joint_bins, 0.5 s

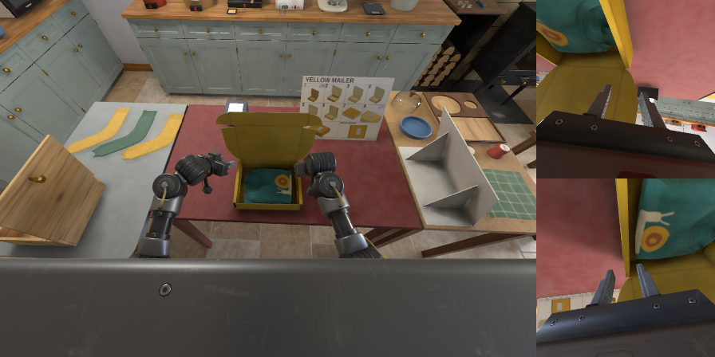R joints 10 -1 -17 96 7 -81 2, 546 -146 129, 41 8 -91, -14 99 2, 39. L joints 8 7 -5 100 -39 -55 26, 575 168 169, 65 -30 -70, 40 92 -2, 49. Torso joints 946. Base. Head 0 60. Camera 117 0 825, 50 0 -87, 0 -100 0

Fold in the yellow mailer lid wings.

123 129 151 137 62 136 162 97 129 133 135 127 112 141 132 113 128 128 128 128 128 128
